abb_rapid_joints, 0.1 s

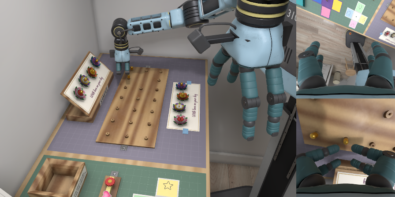R joints 19 51 -14 64 -126 81 87, 441 -531 28, 0 0 -100, 15 99 0, 21, tips 19 -19 109, 19 18 109, -19 18 109, -19 -18 109. L joints 140 63 -105 124 -54 103 -28, 330 219 441, 0 0 -100, 0 -100 0, 112, tips 19 66 131, 19 -66 131, -19 -66 131, -19 66 131. Torso joints 787. Base. Camera 534 523 715, -15 -77 -62, -98 20 -2
T_ROB_R: MoveAbsJ [18.7,51.3,-14.3,63.7,-126.4,81.4,86.7], vmax, fine, tool0;
T_ROB_R: g_MoveTo 21.1;
T_ROB_R: Set_thumb [18.6,-18.9,108.9];
T_ROB_R: Set_index [18.6,18.3,109.2];
T_ROB_R: Set_middle [-18.6,18.1,108.7];
T_ROB_R: Set_ring [-18.6,-18.4,109.2];
T_ROB_L: MoveAbsJ [140.2,63.2,-104.5,124.2,-54.3,102.8,-27.8], vmax, fine, tool0;
T_ROB_L: g_MoveTo 111.7;
T_ROB_L: Set_thumb [18.6,66.1,131.0];
T_ROB_L: Set_index [18.6,-66.1,131.0];
T_ROB_L: Set_middle [-18.6,-66.1,131.0];
T_ROB_L: Set_ring [-18.6,66.1,131.0];
Set_torso [786.7];
Set_base [0.0,0.0,0.0];

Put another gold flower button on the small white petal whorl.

T_ROB_R: MoveAbsJ [18.6,51.1,-14.4,63.2,-126.5,80.8,86.5], vmax, fine, tool0;
T_ROB_R: Set_thumb [18.6,-19.0,108.9];
T_ROB_R: Set_index [18.6,17.9,109.2];
T_ROB_R: Set_middle [-18.6,17.4,108.6];
T_ROB_R: Set_ring [-18.6,-18.1,109.3];
Set_base [-0.2,0.1,0.0];
